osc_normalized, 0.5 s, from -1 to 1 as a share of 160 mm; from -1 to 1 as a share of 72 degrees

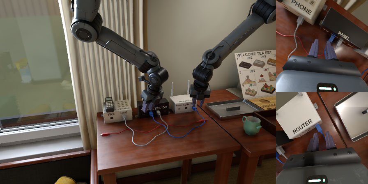R 368 -196 74, 38 -14 -91, -34 -94 0, 26. L 359 77 89, 39 15 -91, 36 -93 -1, 26. Base. Camera -493 269 545, 91 -16 -39, -19 -98 -4

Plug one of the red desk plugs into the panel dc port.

[-0.141, 0.061, 0.037, -0.005, -0.005, -0.280, 0.45, -0.131, 0.383, 0.055, 0.003, -0.008, 0.276, 0.45, 0.000, 0.000, 0.000]
